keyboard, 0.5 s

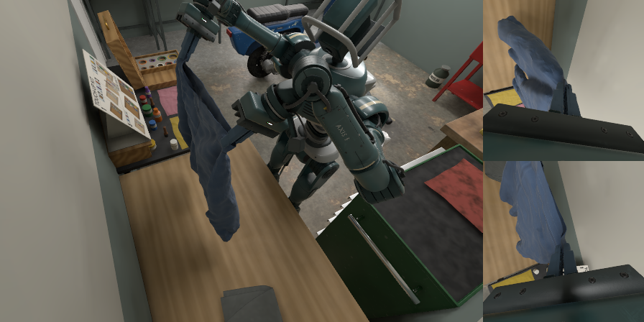R -139 390 656, -41 71 -58, -70 -65 -30, 4. L -1 393 339, -65 76 -6, -71 -63 -31, 3. Base. Camera 1818, 5 80 59, 100 -7 0

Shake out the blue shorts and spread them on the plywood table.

R> a25 r52 s9 k1 j1 z2 L> a23 r53 s11 k1 j1 z2
